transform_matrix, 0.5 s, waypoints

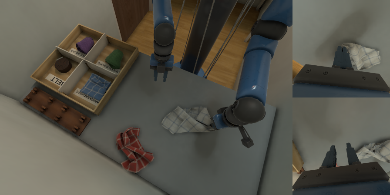R 343 -71 117, 22 9 -97, -39 92 0, 32. L 421 243 97, 0 0 -100, 66 -75 0, 2. Base. Camera 664 68 731, -30 -22 -93, -50 86 -4
right matrix: -0.896 -0.389 0.216 0.343 -0.378 0.921 0.090 -0.071 -0.234 -0.001 -0.972 0.117; gripper: 0.032
left matrix: 0.752 0.659 -0.003 0.421 0.659 -0.752 0.000 0.243 -0.002 -0.002 -1.000 0.097; gripper: 0.002
base: 0.000 0.000 0.000

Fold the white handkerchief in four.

right matrix: -0.939 -0.316 0.138 0.349 -0.312 0.949 0.048 -0.036 -0.146 0.002 -0.989 0.109
left matrix: 0.716 0.698 -0.001 0.421 0.698 -0.716 0.003 0.298 0.001 -0.003 -1.000 0.053; gripper: 0.001
